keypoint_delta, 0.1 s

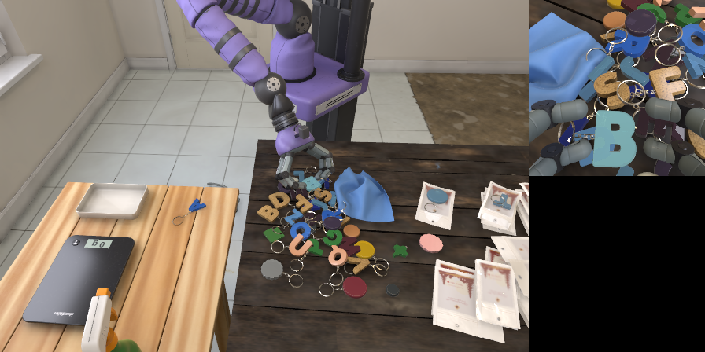R 99 620 642, 38 70 -60, -87 7 -48, 44, tips 18 -30 131, 18 30 131, -18 30 130, -18 -30 130. Camera 1379, -2 67 74, 100 3 0

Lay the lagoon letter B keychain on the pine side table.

R500502500495501498503501503t500500500i500500500m500500500r500500500
